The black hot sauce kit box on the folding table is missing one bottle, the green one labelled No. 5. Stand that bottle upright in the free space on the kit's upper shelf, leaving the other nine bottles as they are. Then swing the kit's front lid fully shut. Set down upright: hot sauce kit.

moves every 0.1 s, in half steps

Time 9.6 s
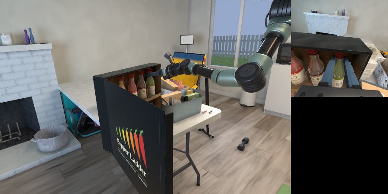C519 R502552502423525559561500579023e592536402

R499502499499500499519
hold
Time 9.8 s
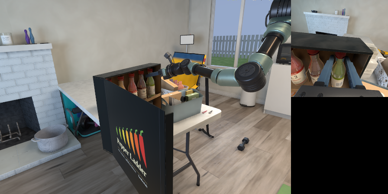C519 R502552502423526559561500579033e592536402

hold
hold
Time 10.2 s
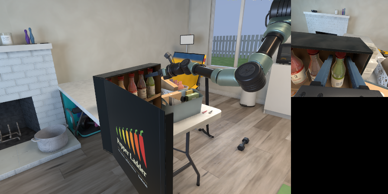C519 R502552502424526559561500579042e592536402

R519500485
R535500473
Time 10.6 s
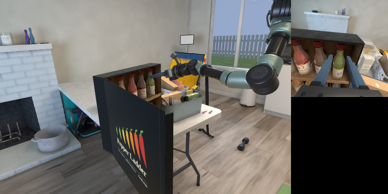C519 R511552495423526559561500579042e599537395

R553500461
R539500471
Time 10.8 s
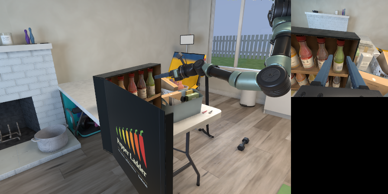C519 R516552491423526559561500579042e605537391

R523500481
R513500490
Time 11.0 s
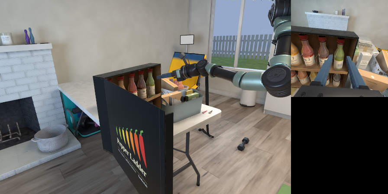C519 R518552489423526559561500579042e608537389

hold
hold
hold
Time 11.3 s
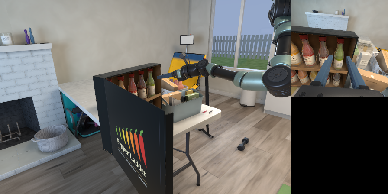C519 R519552489423526559561500579042e608537389

R495496486500496497460
R490492469499490496460
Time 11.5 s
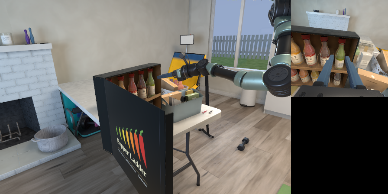C519 R518551487422527557559499581028e608536388

R485484446499482493465
R477476426499474487500e506486480
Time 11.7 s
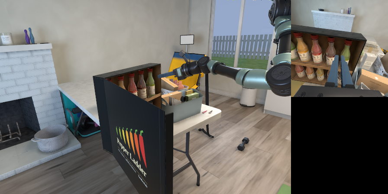C519 R516549480419530551552498585000e609535386

R473472410498470486500e503482477
R472472403496468484500e499476476
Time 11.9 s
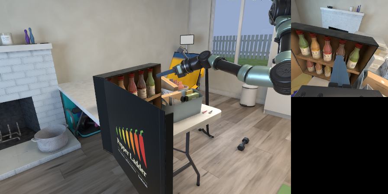C519 R513546470416535540542496591000e610533383

R472470400498466483500e494474479
R472470400498466483500e491474481
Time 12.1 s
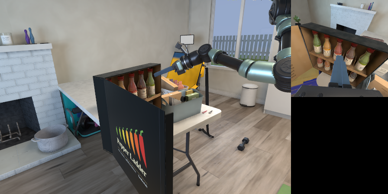C519 R510543461414540532532495594000e609530381

R473470399498466483500e486474483
R475470400498466483500e481472485
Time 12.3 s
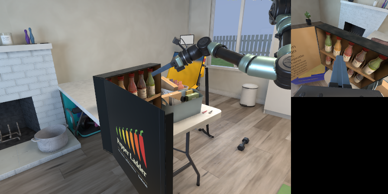C519 R507539447414547517516493598000e608527379

R475470400496466484500e476468487
R473468399496466484500e475464488
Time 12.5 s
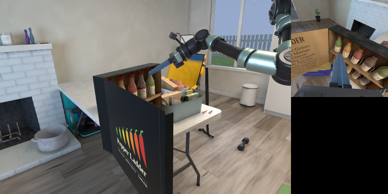C519 R504536436415553506503494600000e605523377

R472470397498468483500e473462489
R468472396498468483500
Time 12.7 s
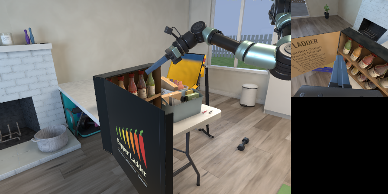C519 R501533424419558495491495599000e603519376

R462472398496470484500
R456474401496474487500
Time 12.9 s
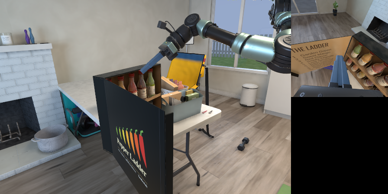C519 R496530413424563486479497598000e599514375

R449478405498478489500
R442484412497482491500
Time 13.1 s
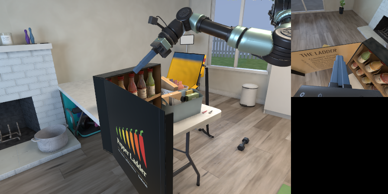C519 R490527403428566479472499596000e596509374

R432490419499488496500
R423494424499494499500
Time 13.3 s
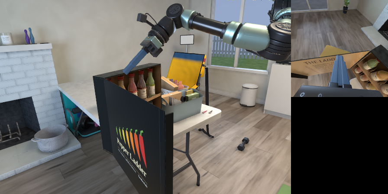C519 R482526394430567476468500595000e592506375

R419498431
R421506437
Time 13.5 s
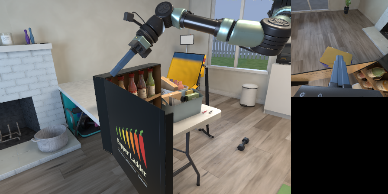C519 R475526388430567476467500595000e588502377

R444524446
R466540455
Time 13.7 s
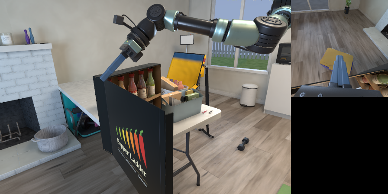C519 R468530381430567476467500595000e585501380

R490560466
R509568475
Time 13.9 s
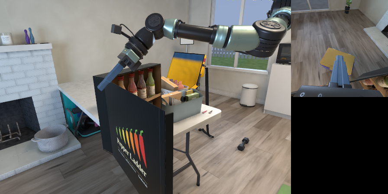C519 R467537377430567476468500595000e585504380

R527556494
R539534512500504500500
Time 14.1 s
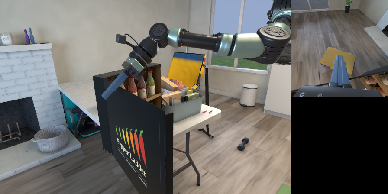C519 R471542377430567476468500595000e588508379

R549516525500506500500
R554504534500506500500
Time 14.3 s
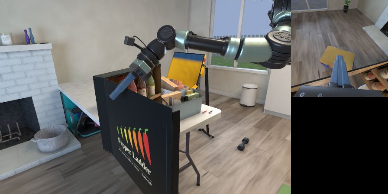C519 R477543380429567478471500596000e593511377

R560502543500508500500
R564502553500512500500
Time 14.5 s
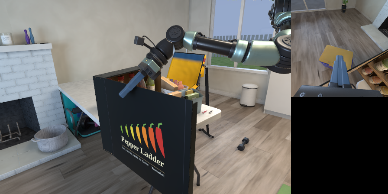C519 R483543385428566480474500597000e598514375

R565502568501514499500e543518487
R563500581501516499500
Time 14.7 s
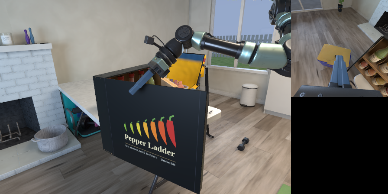C519 R491543394427566485479500598000e603517374

R554500589499516499500
R544502596499516499500
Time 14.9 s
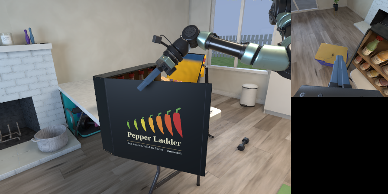C519 R496543404426566489485501599000e606519374

R532502601501516499500
R521502607501516499500
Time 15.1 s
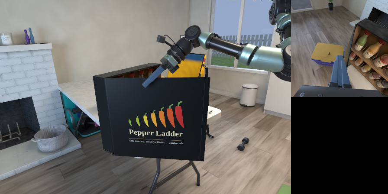C519 R499543412426567492490500599000e606520375

R510500606500516500500
R498500606500516500500
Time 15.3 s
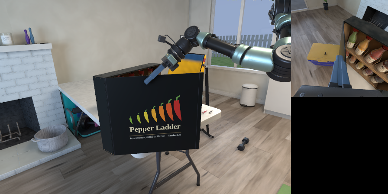C519 R500543427425567498497500600000e602521377

R487500600500516500500
R479500591500516500500
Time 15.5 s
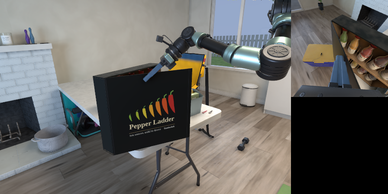C519 R498543438425567502503500600000e596520381

R475500579501514499500
R471500566501514499500
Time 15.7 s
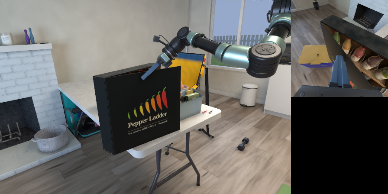C519 R496543444426567505507500600000e590519385

R470500556500512500500
R472498549500510500500
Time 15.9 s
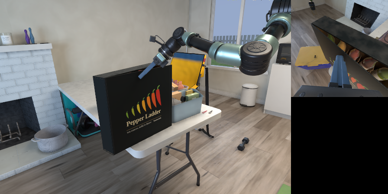C519 R492543452427567509513500599000e586518388

R475498540501508501500
R481500529501506501500
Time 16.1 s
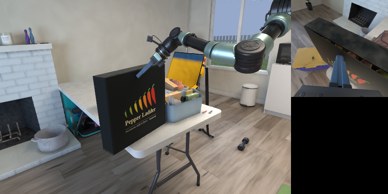C519 R489543456427567512515500599000e582517391

R490500515
hold
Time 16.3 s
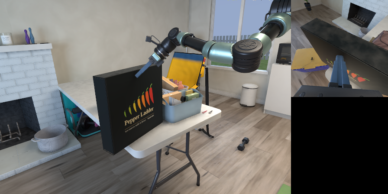C519 R488543457427567512516500599000e581516392

hold
hold
R507494493
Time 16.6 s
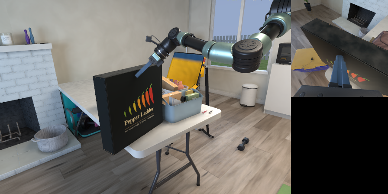C519 R488543457427567512516500599000e581516392

R517486486500500500540
R532476475500500500540
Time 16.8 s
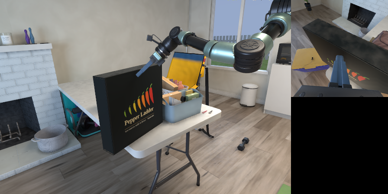C519 R490542456427567512516500599000e582516390

R543468467500500500540
R548464463500500500540
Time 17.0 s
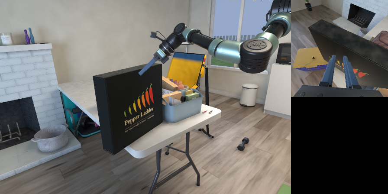C519 R495538452427567512516500599029e586516386

R545466463500500500540
R533474471499500499536
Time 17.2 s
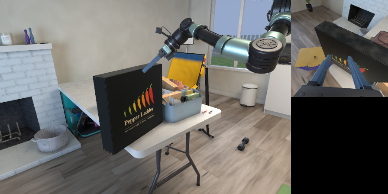C519 R500534448426566513516500599058e589515382

R522484482499500499500
R510492493
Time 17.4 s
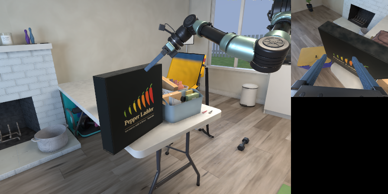C519 R503532446427567512516500599080e591515381

hold
R500500500
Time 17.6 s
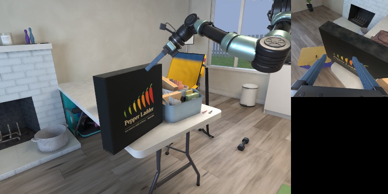C519 R503532446427567512516500599080e591514380

hold
hold
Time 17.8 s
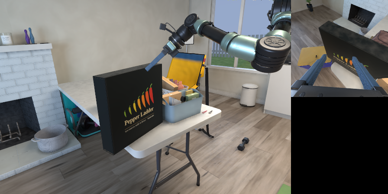C519 R503532446427567512516500599080e591514380

hold
hold
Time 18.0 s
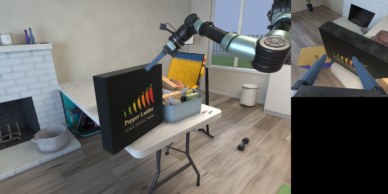C519 R503532446427567512516500599080e591514380

hold
hold
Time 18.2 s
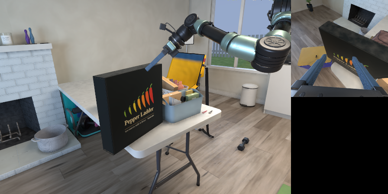C519 R503532446427567512516500599080e591514380

done
